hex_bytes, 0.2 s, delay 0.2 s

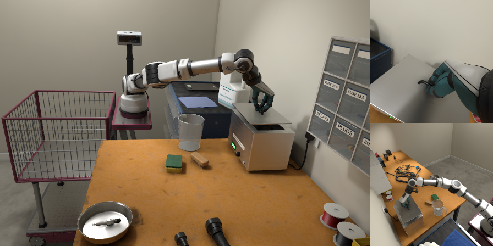R 340 370 1096, -2 99 12, 99 0 15, 0, tips 15 42 123, 22 52 125, 4 50 123, -12 49 121. Camera 1463, 2 38 92, 100 -6 0

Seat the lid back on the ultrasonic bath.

801801800800800800FFF800800800800800800800800800800800800
